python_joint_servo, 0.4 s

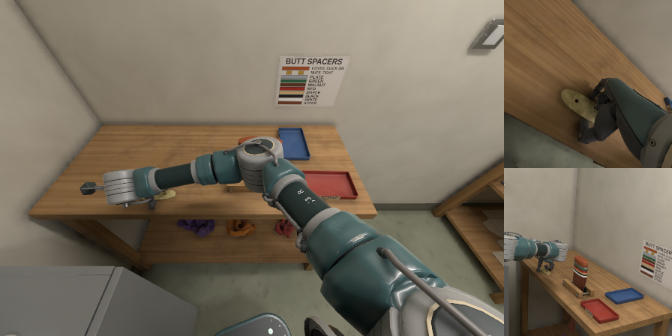R joints 76 -3 -96 76 -140 85 -81, 576 177 818, 1 2 -100, 97 -24 0, 32, tips 15 15 108, 16 80 109, 6 44 74, -10 40 66, -21 39 60. Torso joints 649. Base. Head -18 48. Camera 137 -16 1368, 63 -21 -75, -30 -95 1
arm.servo_j([1.331, -0.045, -1.674, 1.329, -2.444, 1.483, -1.408])
arm.gripper.move(0.032)
arm.move_thumb(0.015, 0.015, 0.108)
arm.move_index(0.016, 0.080, 0.109)
arm.move_middle(0.006, 0.044, 0.074)
arm.move_ring(-0.010, 0.040, 0.066)
arm.move_little(-0.021, 0.039, 0.060)
torso.move(0.649)
base.move(0.000, 0.000, 0.000)
head.move(-0.307, 0.838)

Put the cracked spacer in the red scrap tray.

arm.servo_j([1.328, -0.045, -1.677, 1.327, -2.446, 1.481, -1.406])
arm.gripper.move(0.022)
arm.move_thumb(0.017, 0.022, 0.107)
arm.move_index(0.016, 0.071, 0.108)
arm.move_middle(0.007, 0.044, 0.075)
arm.move_ring(-0.010, 0.041, 0.066)
head.move(-0.306, 0.837)
